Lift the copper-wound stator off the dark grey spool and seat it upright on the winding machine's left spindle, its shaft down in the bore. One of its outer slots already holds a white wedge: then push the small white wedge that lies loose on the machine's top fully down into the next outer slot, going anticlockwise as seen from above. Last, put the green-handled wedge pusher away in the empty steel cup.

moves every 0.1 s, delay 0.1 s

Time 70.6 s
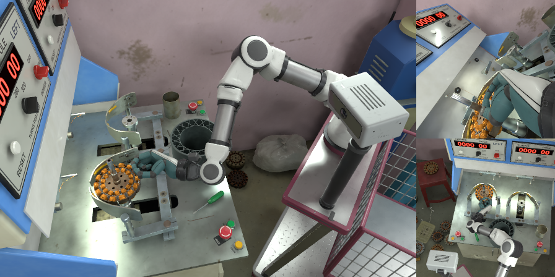C547 R444674379412500453453510588000t518539606i519551607m507545564r490542556e533625453

R502501500t500506497i501495497m500500501r500500501
Ri501494497m500501498r500500499
R501501500r500501498
R501502500t500504499i500496499
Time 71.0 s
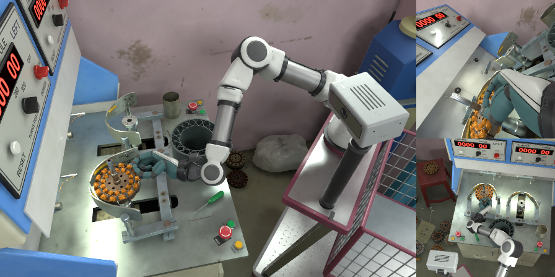C547 R444675379412500453453510588000t518539606i522550607m507545565r490542558e533625453

Ri498497498m500499501r500500501
hold
Rm500499502
R500501500r500499501
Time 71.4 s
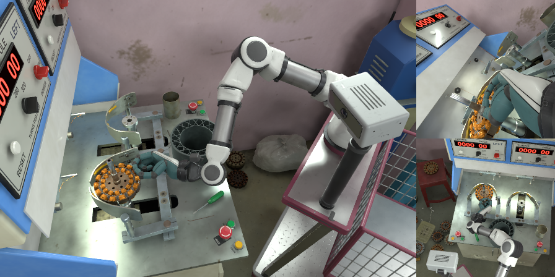C547 R445675379412500453453510588000t518539606i520550607m507544566r490542559e533625453

hold
R499498500500500499500
R498497499
R497497499
